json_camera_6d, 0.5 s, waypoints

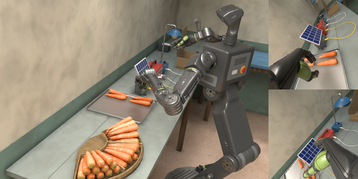R 272 -298 2025, -86 50 -11, -23 -19 96, 96, tips 15 -12 123, 21 106 124, 4 106 125, -13 107 122, -28 104 102. L 50 1 1900, -19 78 60, 11 62 -78, 33, tips 14 -23 124, 24 -71 125, 6 -71 125, -10 -41 66, -21 -39 59. Base. Camera 915, 9 -91 -41
{"right": {"position": [0.272, -0.298, 2.025], "rotation": [-0.455, -0.847, -0.276, -0.230, -0.187, 0.955], "gripper": 0.096, "thumb": [0.015, -0.012, 0.123], "index": [0.021, 0.106, 0.124], "middle": [0.004, 0.106, 0.125], "ring": [-0.013, 0.107, 0.122], "little": [-0.028, 0.104, 0.102]}, "left": {"position": [0.050, 0.001, 1.900], "rotation": [0.976, 0.082, 0.201, 0.107, 0.622, -0.776], "gripper": 0.033, "thumb": [0.014, -0.023, 0.124], "index": [0.024, -0.071, 0.125], "middle": [0.006, -0.071, 0.125], "ring": [-0.010, -0.041, 0.066], "little": [-0.021, -0.039, 0.059]}, "base": [0.000, 0.000, 0.000]}

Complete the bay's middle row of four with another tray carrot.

{"right": {"position": [0.272, -0.298, 2.025], "rotation": [-0.453, -0.848, -0.276, -0.231, -0.187, 0.955], "gripper": 0.096, "thumb": [0.015, -0.012, 0.123], "index": [0.021, 0.106, 0.124], "middle": [0.004, 0.106, 0.125], "ring": [-0.013, 0.107, 0.122], "little": [-0.028, 0.104, 0.102]}, "left": {"position": [0.063, 0.029, 1.973], "rotation": [0.954, 0.290, -0.072, -0.240, 0.598, -0.764], "gripper": 0.033, "thumb": [0.014, -0.023, 0.124], "index": [0.024, -0.071, 0.125], "middle": [0.006, -0.070, 0.125], "ring": [-0.010, -0.041, 0.065], "little": [-0.021, -0.039, 0.059]}, "base": [0.000, -0.001, 0.000]}
